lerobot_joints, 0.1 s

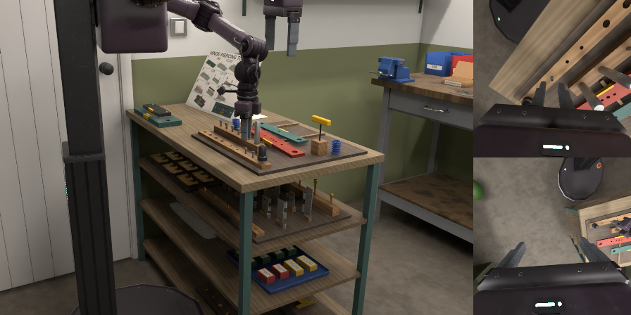R joints 10 127 0 128 -74 35 130, 339 -372 1236, 0 0 -100, 0 100 0, 110. L joints 70 13 -101 86 -73 -18 121, 405 2 911, 0 0 -100, 66 75 0, 24. Torso joints 881. Base. Camera -157 -1420 1361, 33 89 -33, 94 -34 1
{"right_j1.pos": 10.3, "right_j2.pos": 126.5, "right_j3.pos": -0.3, "right_j4.pos": 128.3, "right_j5.pos": -74.0, "right_j6.pos": 34.6, "right_j7.pos": 129.8, "right_grip.pos": 100, "left_j1.pos": 70.3, "left_j2.pos": 12.8, "left_j3.pos": -101.3, "left_j4.pos": 86.1, "left_j5.pos": -72.7, "left_j6.pos": -18.1, "left_j7.pos": 121.4, "left_grip.pos": 22, "t1.pos": 881.1, "forward.pos": 0.0, "left.pos": 0.0, "turn_left.pos": 0.0}

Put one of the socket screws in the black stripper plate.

{"right_j1.pos": 10.3, "right_j2.pos": 126.5, "right_j3.pos": -0.2, "right_j4.pos": 128.3, "right_j5.pos": -74.1, "right_j6.pos": 34.6, "right_j7.pos": 129.8, "right_grip.pos": 100, "left_j1.pos": 70.2, "left_j2.pos": 13.1, "left_j3.pos": -101.4, "left_j4.pos": 86.4, "left_j5.pos": -72.6, "left_j6.pos": -18.3, "left_j7.pos": 121.4, "left_grip.pos": 22, "t1.pos": 881.1, "forward.pos": 0.0, "left.pos": 0.0, "turn_left.pos": 0.0}
